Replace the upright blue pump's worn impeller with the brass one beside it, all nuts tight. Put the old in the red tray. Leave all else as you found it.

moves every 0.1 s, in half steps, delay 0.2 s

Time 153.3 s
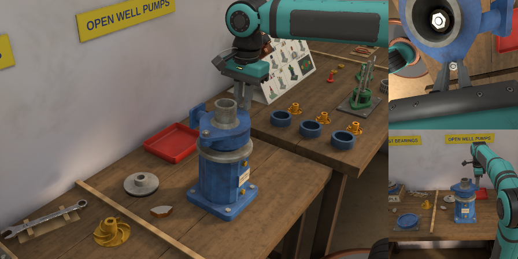C532 R526624474500600500424500565016

R502498498500362500500
R502498498500364500500
R502498498500364500500
R502498498500364500500
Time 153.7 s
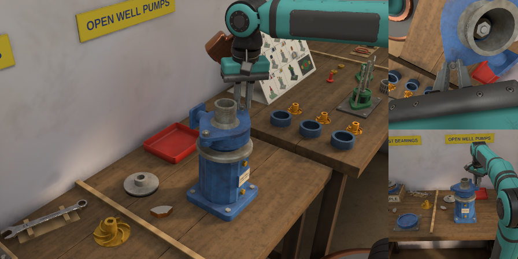C532 R526623474500600500401500487016

R502498498500362500500
R502498498500362500500
R502498498500362500500
R502498498500364500500
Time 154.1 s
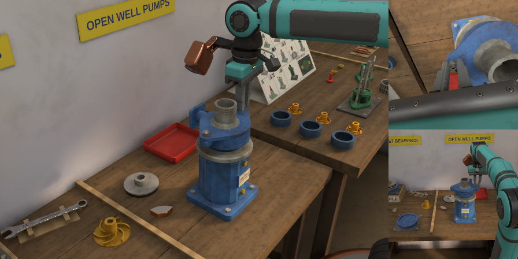C532 R526623474500600500452500412016

R502498498500364500500
R502498498500364500500
R502498498500362500500
R502498498500362500500
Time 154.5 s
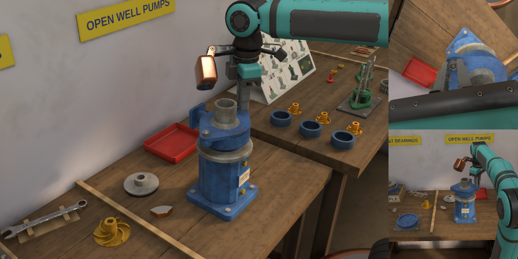C532 R526623474500600500532500405016

R502498498500362500500
R502498498500364500500
R502498498500364500500
R502498498500364500500
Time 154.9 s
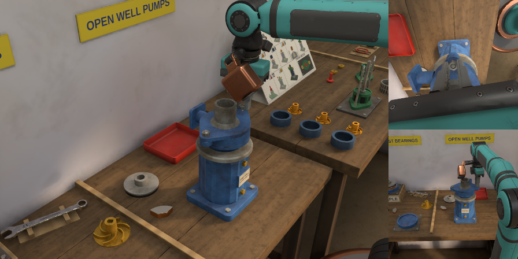C532 R526623474500600500592500460016

R502498498500362500500
R502498498502362500500
R502498498502392500500
R502498498500436500500
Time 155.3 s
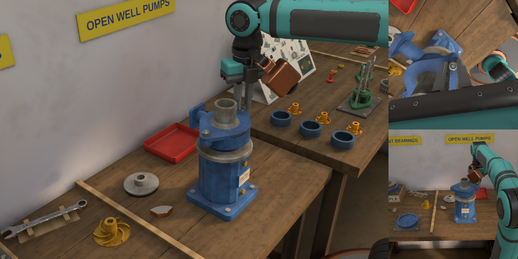C532 R526623474500600500591500541016

hold
hold
hold
R502498498500500500510
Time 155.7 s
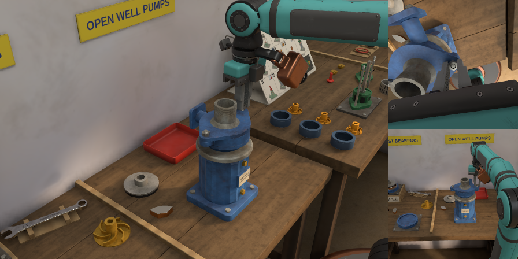C532 R526623474500600500570500572016

hold
hold
R500498500500530500500
R500498500500574500500
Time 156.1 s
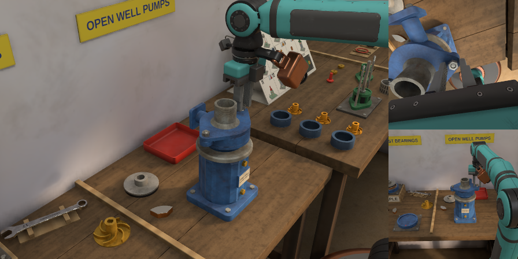C532 R526623474500600500569500572026

R502498500500612500500
R502498500500630500500
R502498500500636500500
R502498498500638502500
